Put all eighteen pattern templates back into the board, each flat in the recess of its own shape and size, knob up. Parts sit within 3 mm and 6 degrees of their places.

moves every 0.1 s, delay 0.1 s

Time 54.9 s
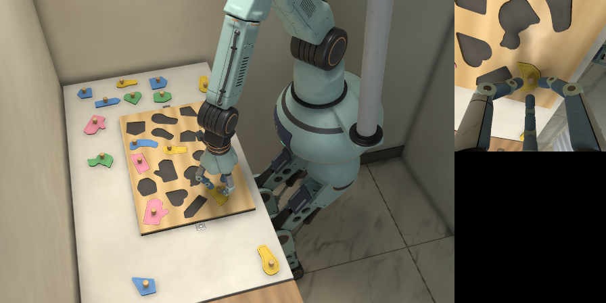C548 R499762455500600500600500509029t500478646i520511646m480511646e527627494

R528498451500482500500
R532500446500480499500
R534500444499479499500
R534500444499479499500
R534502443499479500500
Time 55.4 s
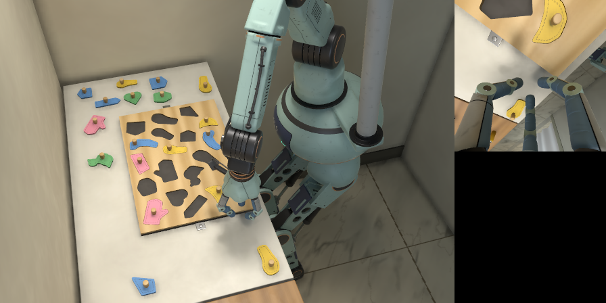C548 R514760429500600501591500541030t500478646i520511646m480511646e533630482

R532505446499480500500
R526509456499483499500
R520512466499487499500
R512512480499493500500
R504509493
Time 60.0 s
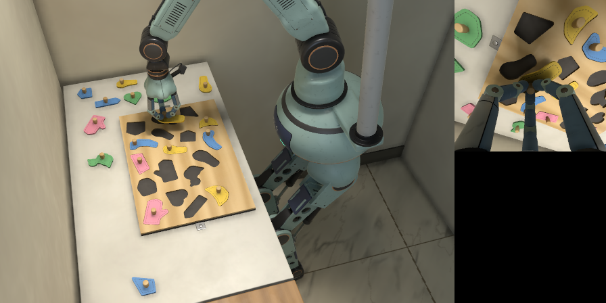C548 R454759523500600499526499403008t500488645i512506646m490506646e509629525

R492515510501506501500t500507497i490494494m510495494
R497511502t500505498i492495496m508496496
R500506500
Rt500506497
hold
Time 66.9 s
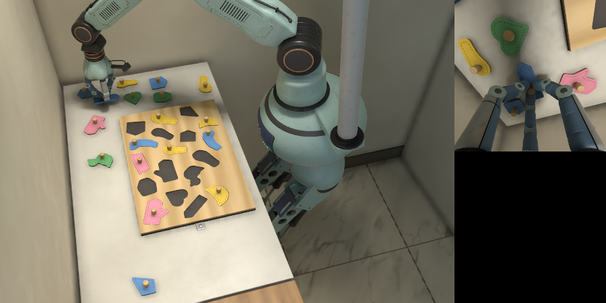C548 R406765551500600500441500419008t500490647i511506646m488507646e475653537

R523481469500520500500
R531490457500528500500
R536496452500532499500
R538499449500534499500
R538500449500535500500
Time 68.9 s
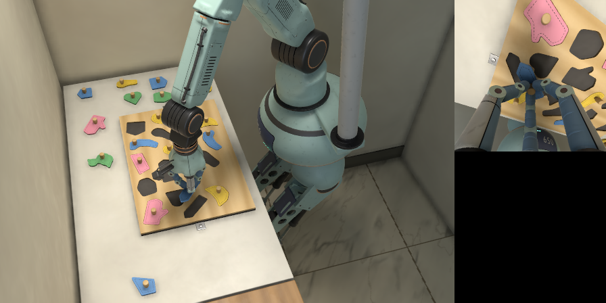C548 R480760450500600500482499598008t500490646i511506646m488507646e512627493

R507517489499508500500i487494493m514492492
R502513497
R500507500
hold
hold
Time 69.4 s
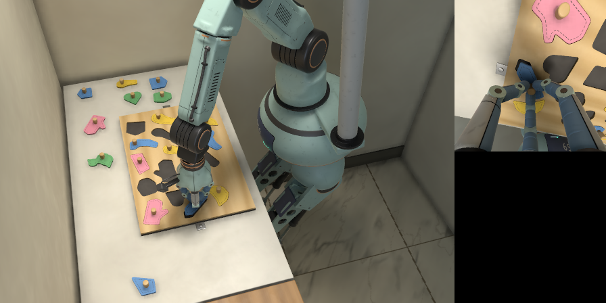C548 R483766446500600500493500600008t500490646i511507646m488507646e510631486

R500500498
R499502496
R499504497
R500506499
R500505500
R500504500
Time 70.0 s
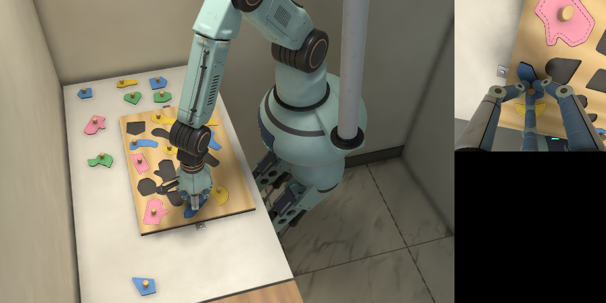C548 R483768444500600500493500600008t500490646i511507646m488507646e509633485

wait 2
R500500500t500507497i490495495m511494494
Rt500502499i497498498m504498498
R500499500t500499500i501501500m499501500
R500498500t500497500i503502500m497502500
R500494500t500495500i504502500m496502500
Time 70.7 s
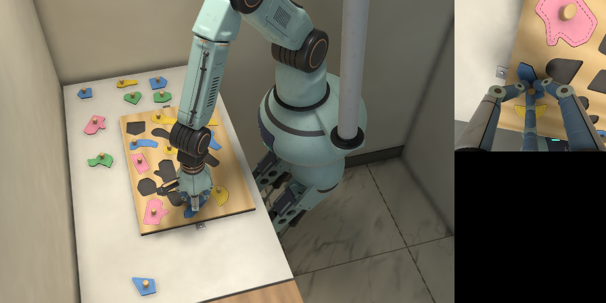C548 R483769444500600500493500600011t500489647i512507646m488508647e509633485

R500489499t500488500i509505500m491505500
R499482497t500490500i506503500m494503500
R496479492500501500500
R488484476500502500500
R481493461500503499500
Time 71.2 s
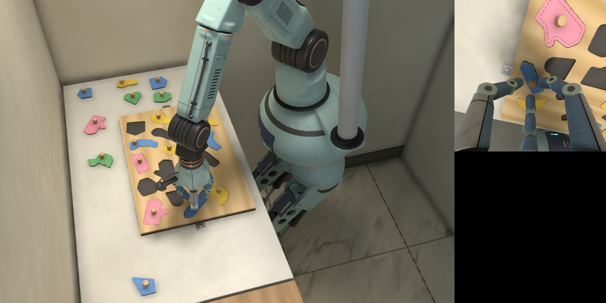C548 R482763443499600500493500600029t500478647i519512646m480512647e512630487

R476499449500504499500
R473500444500505500500
R472500443500505501500
R472501442500505501500
R473503442499505500500
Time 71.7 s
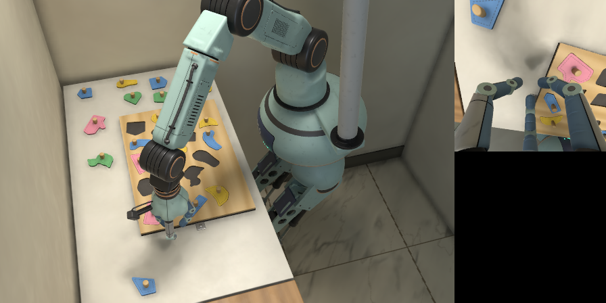C548 R469759416500600501501499600030t500477647i520512646m480512647e506643474

R473505444499504500500
R477509452499503501500
R482512463499503501500
R490511480
R496508493
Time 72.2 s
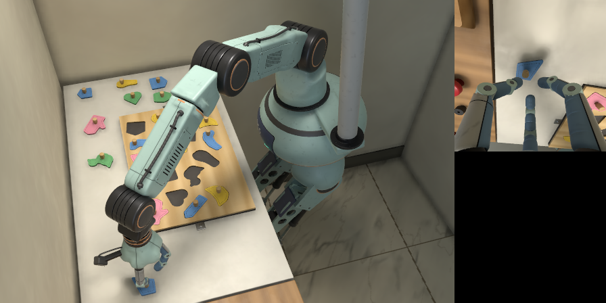C548 R457763390501600501508499600030t500477647i520512646m480512647e501670458

R499504498
hold
hold
hold
R500506501t500505500i496498500m504497500
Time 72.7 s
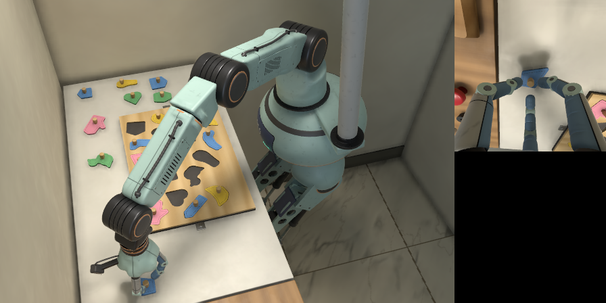C548 R456765388500600500509500600030t500477647i520512646m480512647e500673457

R501512501
R501513500t500505500i496498500m504497500
R500510500t500505500i496498500m505497500
R500507500t500505500i496498500m505498500
Rt500505500i496497500m505497500
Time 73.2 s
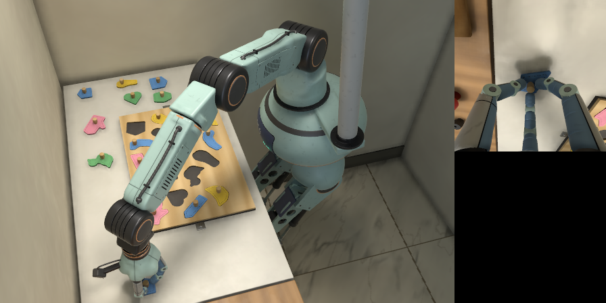C548 R456770388500600500509500600018t500484647i515509646m485508647e500676456

R500501500t500505500i496497500m505497500
R500500500t500505500i496497500m505497500
R500499500t500502499i497498499m504498498
R500496500t500506496i492495495m509495494
R500489500t500510494i487493492m513492491
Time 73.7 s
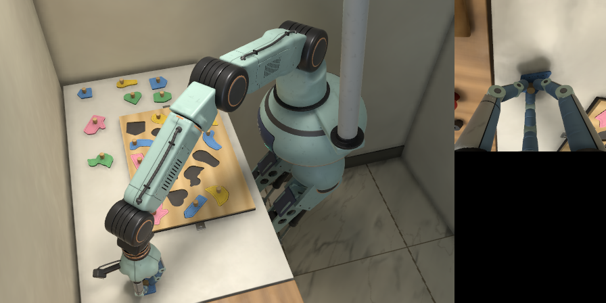C548 R456770388500600500509500600010t500488647i512507647m489507648e500676456

R500480502500499500500t500511493i486493491m513492491
R501476511500494500500t500511494i487493492
R502475522500487500500t500510495m513493492
R504481540500476500500
R506489555500467499500
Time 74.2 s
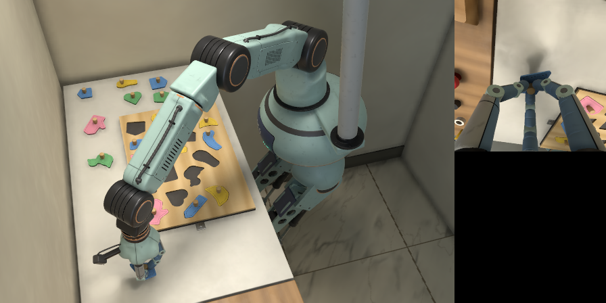C548 R457759394500600500495500600008t500489646i511506646m490506646e501665460

R507495564500463499500
R507499565500462500500
R507500566501460500500
R508500565501461500500
R507500565501461499500
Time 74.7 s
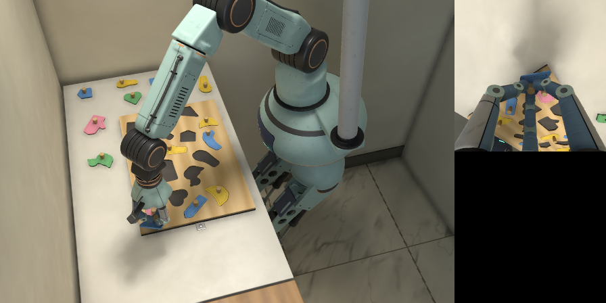C548 R460758429499600499431500572008t500488646i512506646m490506646e503641479

R507500566501460499500
R507500565501461500500
R508500565501461500500
R508500566501460499500
R507500565501460499500
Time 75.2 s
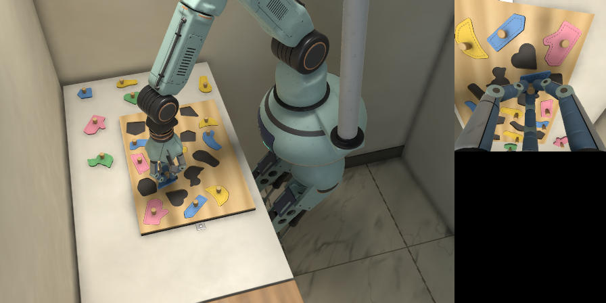C548 R464758464499600499400499507008t500488646i511506646m490506646e506628498

R506500564500461500500
R507500566500460500500
R507500565501461500500
R507500564501461500500
R506500564501460500500i487493492m512492493
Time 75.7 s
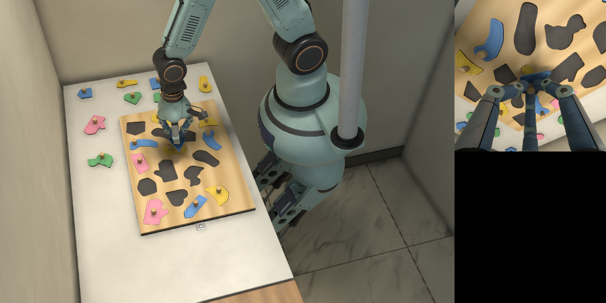C548 R468758496499600499417499444008t500488646i511506646m490506646e511621514

R506501566501460500500
R506503565501461500500
R505506558501464500500
R504513544501472500500
R502518529501482500500
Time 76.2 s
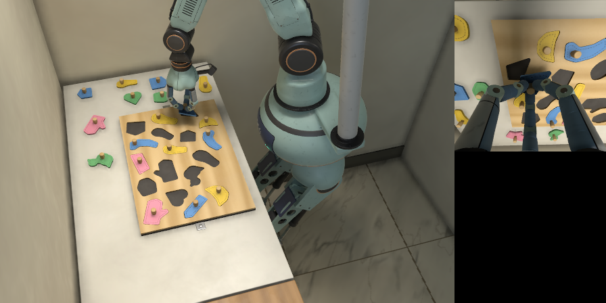C548 R471759530500600499474499404008t500488646i511506646m490506646e512619526

R500517514
R500512505501498500500
R500507501
R500503500501500500500
hold
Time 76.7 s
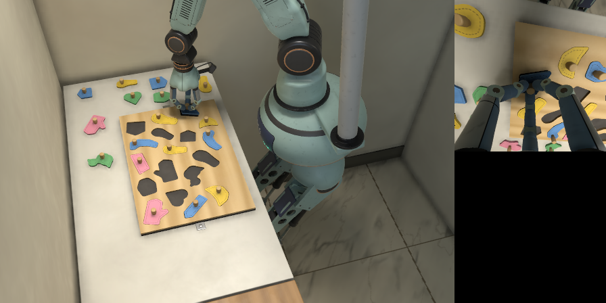C548 R472766538500600500490500401008t500488646i511506646m490506646e505623530

hold
R499501501500502500500
R498503501500503500500
R498505501
R499506500
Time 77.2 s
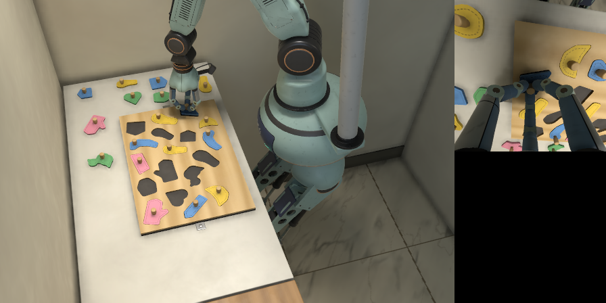C548 R471767538500600500487500401008t500488646i511506646m490506646e504624530

R500506500
R500504500
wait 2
Rt500508497i490495495m509495495
R500499500t500503499i497498499m503498499
Rt500499500i501500500m499500500
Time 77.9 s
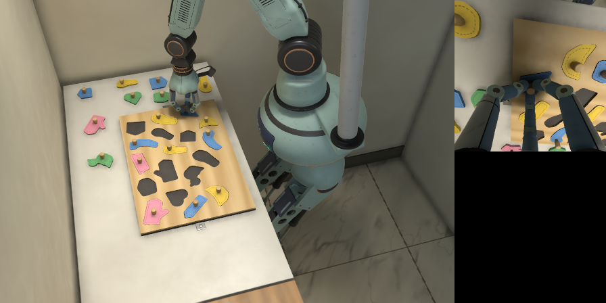C548 R471769538500600500487500401009t500488647i511507646m489506646e502625530

R500498500t500497500i503501500m497501500
R500494500t500495499i504502499m496502499
R500489501t500490500i508505500m492505500
R499483503t500492500i506504500
R495479507500501500500
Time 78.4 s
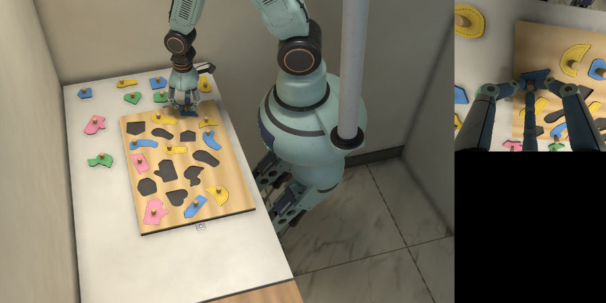C548 R471765539500600500487500401024t500480646i518510646m483509646e504623530

R486484519500503500500
R477492532500504500500
R469498543500504499500
R466500548500504499500
R465502550500505500500
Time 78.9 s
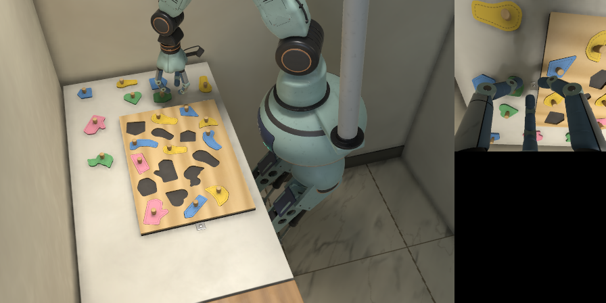C548 R460760554500600500481500402030t500477646i520511646m480511647e505623535

R467504547500505501500
R472509540501504501500
R479512531501503500500
R488511517
R495509506
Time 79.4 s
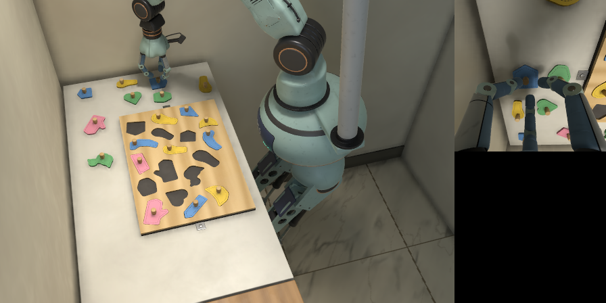C548 R446764576501600499474500403030t500477646i520511646m480511647e494633547

R499505501
hold
hold
hold
R500506500t500505500i497498500m505498500
R501511500
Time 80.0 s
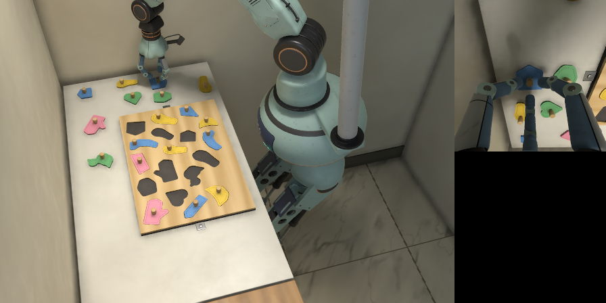C548 R445765576500600500474500403030t500477646i520511646m480511647e493635549

R501512501t500505500i497498500m505497500
R500510501t500505500i496498500m505497500
R500506500t500505500m505497500
R500503500t500505500i496498500m505497499
R500501500t500505500i496498500m505497499
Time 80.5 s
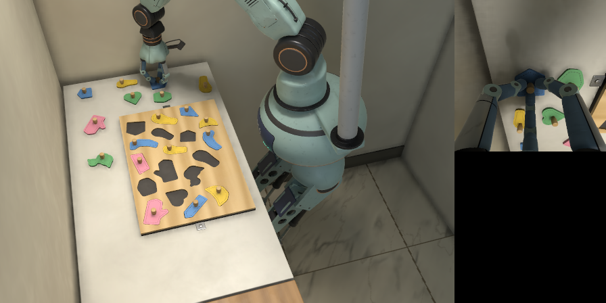C548 R445770577500600500474500403017t500484647i516509646m486508647e490638550

Rt500505500i496498500m505497500
R500499500t500502499i498499499m502498499
R500496500t500505497i493496496m507496495
R500488500t500509494i488493492m512493491
R500480498500502501500t500510494i487492492m513492491
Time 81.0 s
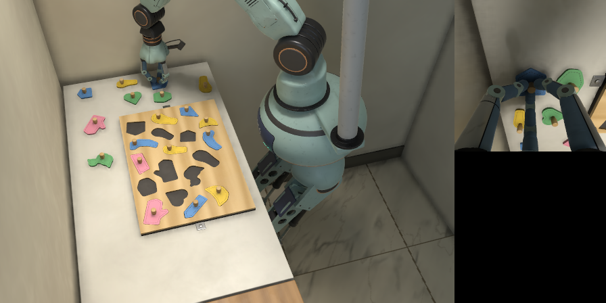C548 R445770577500600500474500403010t500488647i513508646m490506647e490638550

R499476491500508500500m513493493
R496476481500517500500i488493493m512493493
R492482465500531500500
R490490452500543500500
R489496445500550499500
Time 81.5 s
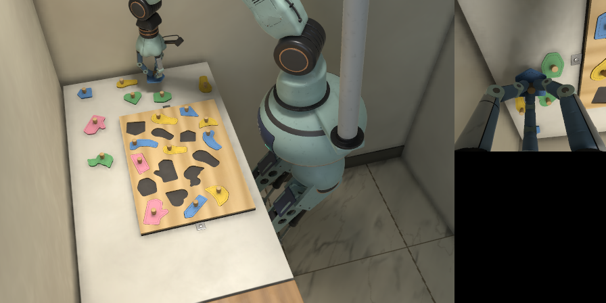C548 R444759568499600500450500413008t500489646i513507646m491505646e496631543

R488499444500551499500
R488500442500552500500
R488501442500553501500
R489503445499551501500
R490506449499547500500
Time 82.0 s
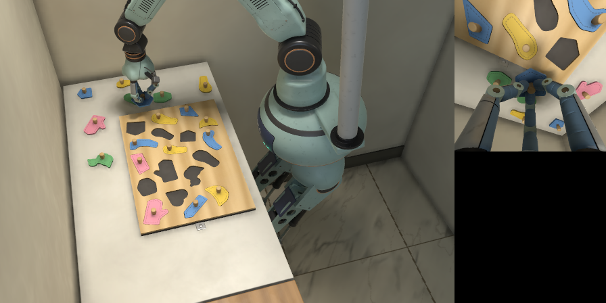C548 R437758537500600501401500490008t500489646i513507646m491505646e495630529

R492512462499536500500
R494516475499524500500
R497515488499512500500
R499512497
R500507500
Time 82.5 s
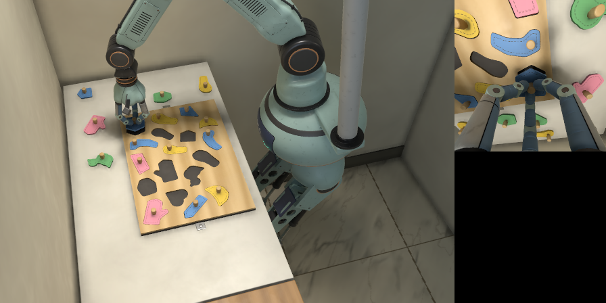C548 R434764519500600500411500545008t500489646i513507646m491505646e490635522

hold
hold
hold
R500502502
R500504503500499500500
R500506502
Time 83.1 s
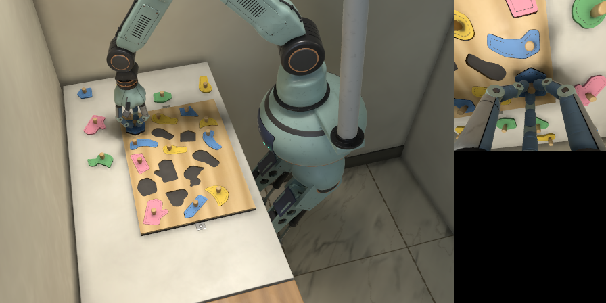C548 R434766519500600500411500546008t500489646i513507646m491505646e489636522

R500506500
R500505500
R500504500
hold
hold
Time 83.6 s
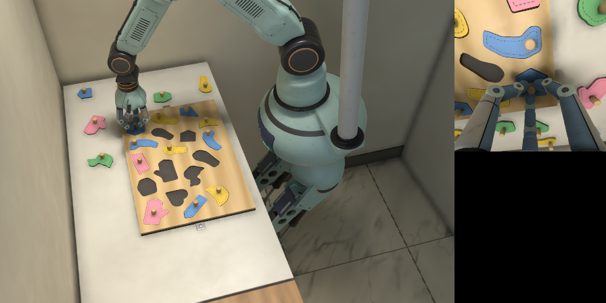C548 R434769520500600500411500545008t500489646i512507646m491505646e487637522

Rt500507497i491495495m510495495
R500500500t500502499i497498499m503498499
R500499500t500499500i501500500m499500500
R500499500t500497500i503501500m497501500
R500494500t500495500i504502500m496503500
R500488500t500490500i508505500m491506500
R498482502500498500500t500492500i505504500
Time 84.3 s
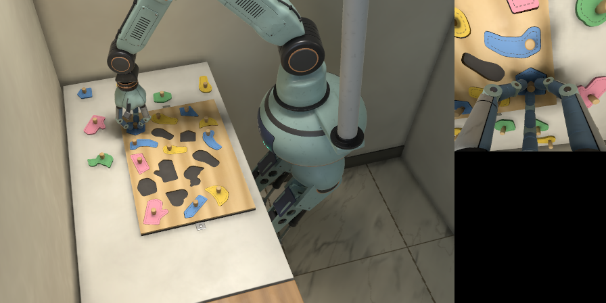C548 R434768520500600500411500545015t500485646i515508646m488507646e488637522

R493479507500495500500i502502500
R480484518500487500500
R466491529500479500500
R456498538500473500500
R452500542500470500500
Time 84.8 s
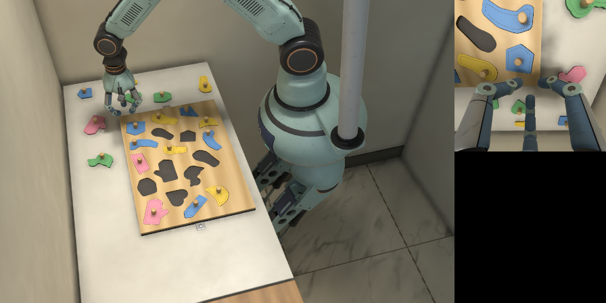C548 R425759527500600500404500527030t500477646i520511646m480512646e488636526

R450500544500468501500
R451501543500468501500
R450503544500468501500
R452505542501470501500
R460509535501475501500
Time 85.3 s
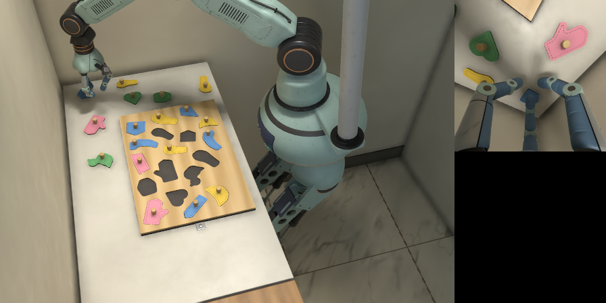C548 R397760553501600499406500465030t500477646i520511646m480512646e474655538

R469511527500480501500
R482511515500488501500
R492509505
hold
hold
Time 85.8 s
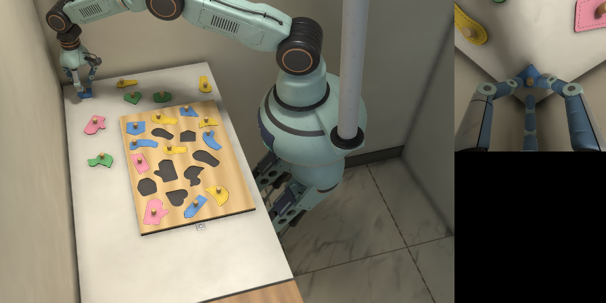C548 R385765563500600500418500443030t500477646i520511646m480512646e466674545

R500500500
hold
R500501500t500504500i497498500m504498500
R501506500
R501512500t500504500m504498500
R501513500t500504500i497498500m504497500
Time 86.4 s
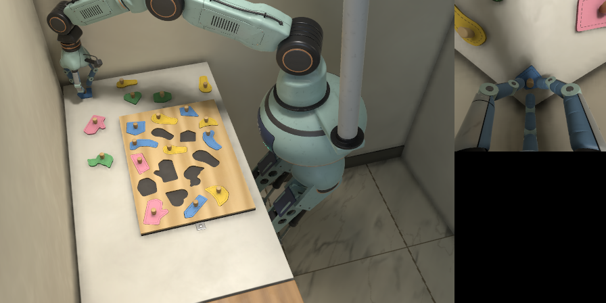C548 R386767563500600500418500443023t500481646i517510646m483510646e466675545

R500510500t500504500m504497500
R500506500t500504500i497498500m504497500
R500503500t500504500i497498500m504498500
Rt500504500i497498500m504498500
Rt500504500i497498500m505498500
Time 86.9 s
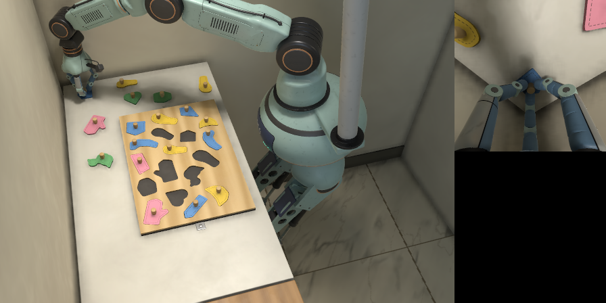C548 R386771563500600500418500443012t500487646i514508646m488507647e465677545

R500499500t500501500i499500500m502499499
R500496500t500504498i494497497m506496496
R500488500t500508495i489494493m511493492
R502480500t500510494i487492492m513492491
R509476495500504500500i488493493m513493492
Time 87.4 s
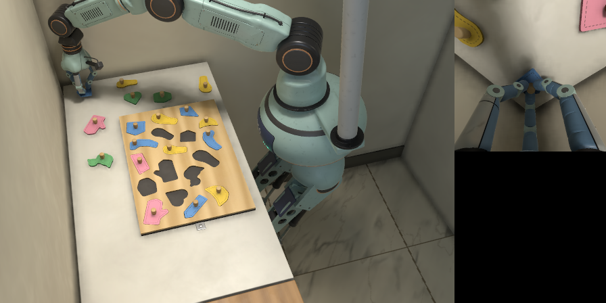C548 R386768563500600500418500443009t500488646i512507646m490506646e465675545

R518475489500510500500
R532481481500519500500m512493493
R545489474500526499500
R553495469500530499500
R554498468500531499500
